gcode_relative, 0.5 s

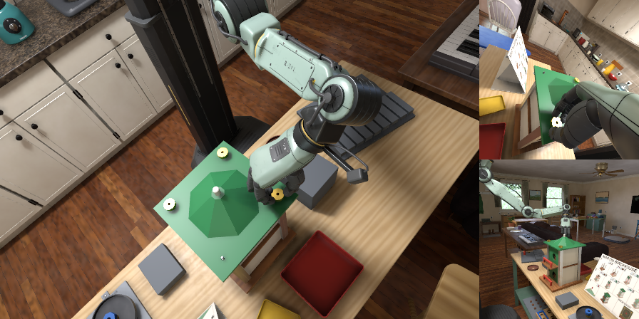R 601 -369 342, -1 -1 -100, -70 -72 1, 19, tips 20 37 149, 31 75 150, 8 74 150, -13 51 68. Base. Camera 770 -559 915, -43 31 -85, 78 60 -18

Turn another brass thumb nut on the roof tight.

G91 G1 X0.1 Y0.1 Z-0.6 A0.2 B-0.4 C17.9 S23.5
M100 (thumb) 0.5 -12.3 2.4
M100 (index) 1.3 6.1 1.4
M100 (middle) 0.0 6.9 1.2
